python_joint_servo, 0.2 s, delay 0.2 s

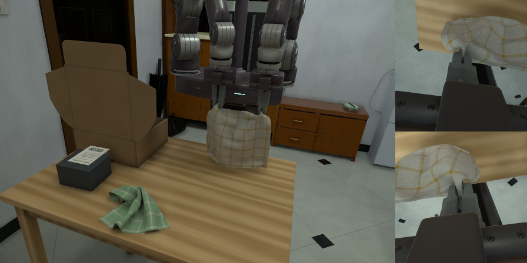R joints -43 7 25 113 4 38 40, 273 24 236, -8 -1 -100, 0 -100 1, 10. L joints -4 -5 24 133 1 31 3, 273 173 237, -6 0 -100, -1 -100 0, 2. Torso joints 745. Base. Camera 1106 253 510, -86 -31 -41, -35 93 4
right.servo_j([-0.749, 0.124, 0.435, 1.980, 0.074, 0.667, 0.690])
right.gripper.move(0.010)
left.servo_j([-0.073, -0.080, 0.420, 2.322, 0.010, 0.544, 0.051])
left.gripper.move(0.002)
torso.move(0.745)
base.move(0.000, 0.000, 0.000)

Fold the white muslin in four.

right.servo_j([-0.691, 0.228, 0.439, 1.904, 0.068, 0.634, 0.635])
right.gripper.move(0.006)
left.servo_j([-0.065, 0.058, 0.427, 2.229, 0.009, 0.490, 0.043])
left.gripper.move(0.005)
